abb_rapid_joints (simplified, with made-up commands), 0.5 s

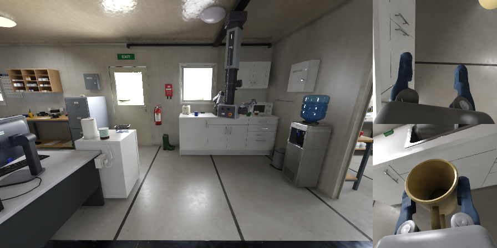R joints 119 17 70 135 38 53 154, 353 53 1055, 69 62 -37, 67 -75 0, 71. L joints 155 -6 -56 121 -68 -30 113, 346 298 1087, 34 -38 -86, -85 -51 -12, 72. Torso joints 481. Base. Camera -1948 -877 1425, 72 65 -24, 67 -74 0
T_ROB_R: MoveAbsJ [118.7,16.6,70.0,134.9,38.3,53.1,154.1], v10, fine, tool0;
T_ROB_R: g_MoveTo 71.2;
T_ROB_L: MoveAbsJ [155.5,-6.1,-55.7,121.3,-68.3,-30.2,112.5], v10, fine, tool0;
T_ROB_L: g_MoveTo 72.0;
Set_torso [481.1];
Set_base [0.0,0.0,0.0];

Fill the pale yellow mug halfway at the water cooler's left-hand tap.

T_ROB_R: MoveAbsJ [118.8,16.8,70.0,134.9,38.3,53.0,154.0], v400, fine, tool0;
T_ROB_R: g_MoveTo 62.0;
T_ROB_L: MoveAbsJ [155.5,-6.2,-55.6,121.4,-68.3,-30.1,112.5], v500, fine, tool0;
Set_base [110.5,-79.4,-12.6];
